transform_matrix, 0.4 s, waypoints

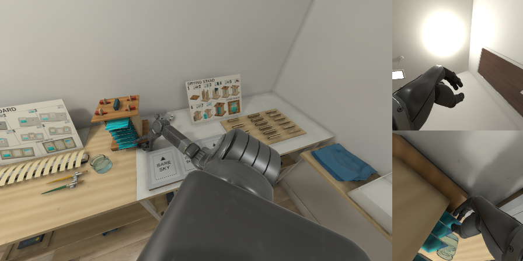R 565 -345 50, 75 63 -20, -7 -22 -97, 16, tips 15 32 124, 24 66 125, 6 60 125, -10 41 64, -22 40 57. L 436 533 204, 98 18 0, -3 15 -99, 13, tips 15 -33 124, 24 -61 126, 6 -61 125, -10 -40 66, -22 -39 60. Base. Head -63 46. Camera 26 -71 668, 32 -62 -72, -89 -45 0
right matrix: 0.654 -0.070 0.753 0.565 -0.747 -0.220 0.628 -0.345 0.122 -0.973 -0.196 0.050; gripper: 0.016; thumb: 0.015 0.032 0.124; index: 0.024 0.066 0.125; middle: 0.006 0.060 0.125; ring: -0.010 0.041 0.064; little: -0.022 0.040 0.057
left matrix: 0.182 -0.027 0.983 0.436 -0.971 0.152 0.184 0.533 -0.154 -0.988 0.001 0.204; gripper: 0.013; thumb: 0.015 -0.033 0.124; index: 0.024 -0.061 0.126; middle: 0.006 -0.061 0.125; ring: -0.010 -0.040 0.066; little: -0.022 -0.039 0.060
base: 0.000 0.000 0.000
head: -1.101 0.800

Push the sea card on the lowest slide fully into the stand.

right matrix: 0.651 -0.063 0.757 0.526 -0.746 -0.235 0.623 -0.345 0.139 -0.970 -0.200 0.051; gripper: 0.013; thumb: 0.015 0.033 0.124; index: 0.024 0.061 0.125; ring: -0.010 0.041 0.065; little: -0.021 0.040 0.058
left matrix: 0.182 -0.027 0.983 0.437 -0.971 0.153 0.184 0.533 -0.156 -0.988 0.001 0.204; thumb: 0.015 -0.032 0.124; index: 0.023 -0.061 0.126; little: -0.021 -0.039 0.060
